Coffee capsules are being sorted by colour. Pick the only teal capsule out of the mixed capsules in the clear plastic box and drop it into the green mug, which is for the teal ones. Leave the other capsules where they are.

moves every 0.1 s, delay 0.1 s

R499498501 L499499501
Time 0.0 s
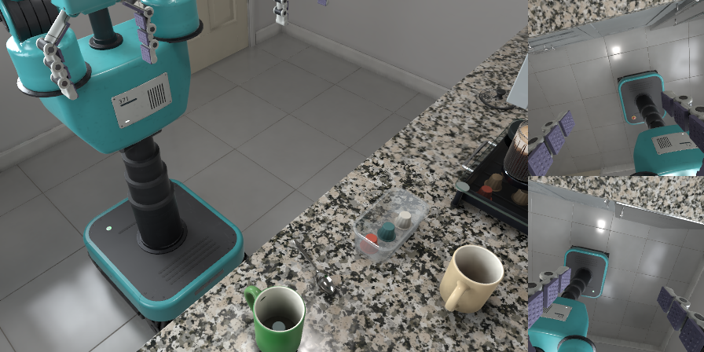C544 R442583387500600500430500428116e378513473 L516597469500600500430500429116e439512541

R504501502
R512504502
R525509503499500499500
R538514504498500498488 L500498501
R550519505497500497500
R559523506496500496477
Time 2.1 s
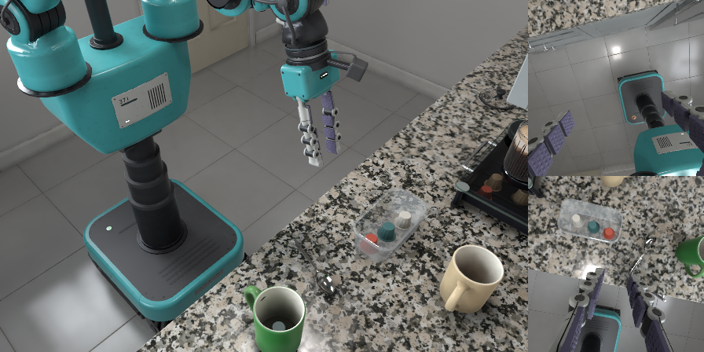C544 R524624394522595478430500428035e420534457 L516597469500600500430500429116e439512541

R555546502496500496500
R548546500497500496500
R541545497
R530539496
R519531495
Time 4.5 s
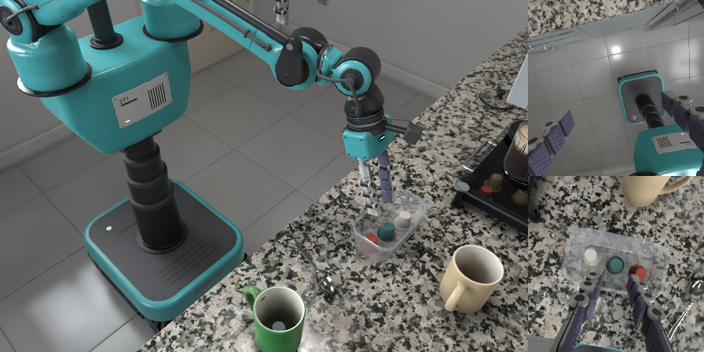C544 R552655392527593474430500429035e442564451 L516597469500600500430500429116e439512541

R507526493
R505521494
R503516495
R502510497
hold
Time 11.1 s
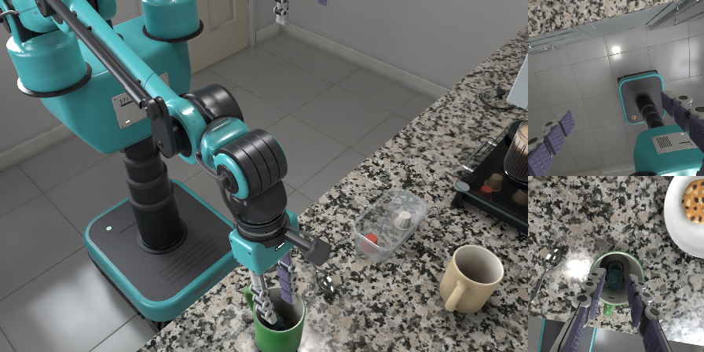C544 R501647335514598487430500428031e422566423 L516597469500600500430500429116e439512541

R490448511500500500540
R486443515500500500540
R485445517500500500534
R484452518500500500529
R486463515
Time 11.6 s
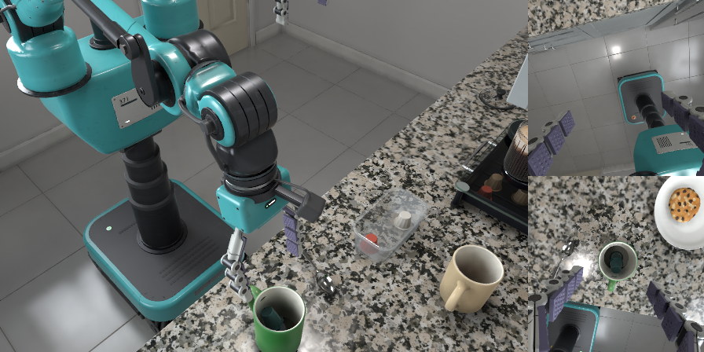C544 R497629339514598487430500428099e418554428 L516597469500600500430500429116e439512541

R489474512
R493485508
hold
hold
hold
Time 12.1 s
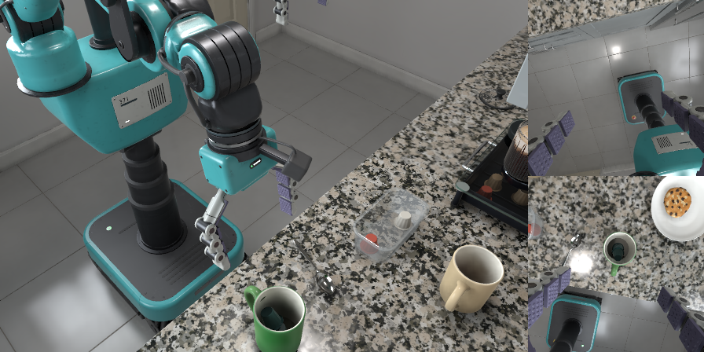C544 R494619344514598487430500428116e414545432 L516597469500600500430500429116e439512541

hold
hold
R499498501
hold
hold
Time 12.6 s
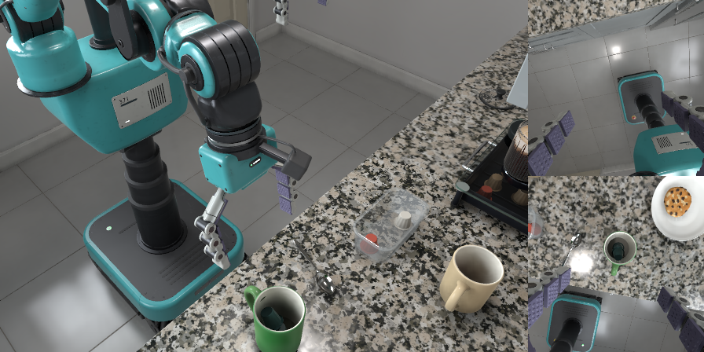C544 R493619344513598487430500428116e414545433 L516597469500600500430500429116e439512541

hold
hold
hold
hold
hold
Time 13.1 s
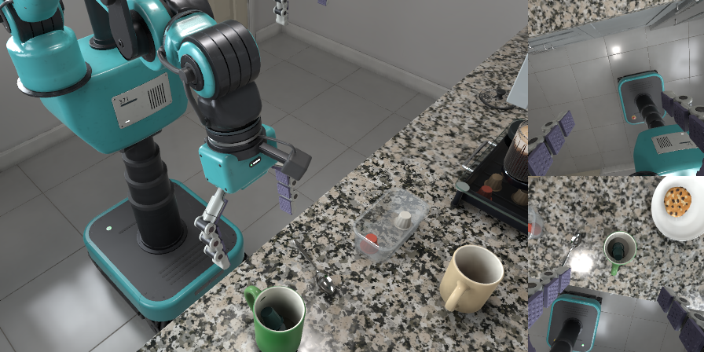C544 R493619344513598487430500428116e414545433 L516597469500600500430500429116e439512541

done
